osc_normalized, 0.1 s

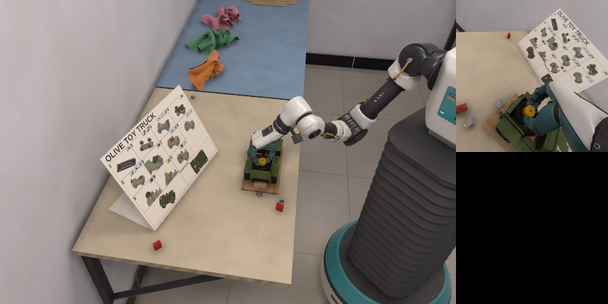R 496 -355 890, 0 1 -100, 86 -51 -1, 18, tips 15 30 124, 24 63 125, 6 63 124, -10 40 63, -21 39 57. Base. Camera 1146 373 1877, -41 -59 -70, -82 58 -1

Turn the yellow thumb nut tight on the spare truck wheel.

[0.005, -0.002, -0.003, -0.006, 0.007, -0.263, 0.94, 0.000, 0.000, 0.000, 0.000, 0.000, 0.000, 0.000, 0.000, 0.000, 0.000, 0.000, 0.000, 0.000, 0.000, 0.000, 0.000, 0.000, 0.000]
